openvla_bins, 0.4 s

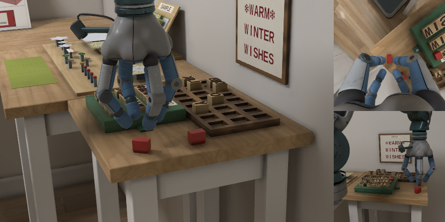R -40 5 820, 4 94 33, 89 -18 42, 33, tips 0 -26 158, 26 0 157, 0 26 158, -26 0 158. Base. Camera 337, -4 -94 -33

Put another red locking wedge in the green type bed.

127 143 133 128 128 128 53 128 128 128 128 128 128 128 128 128 128 128 128 128 128 128
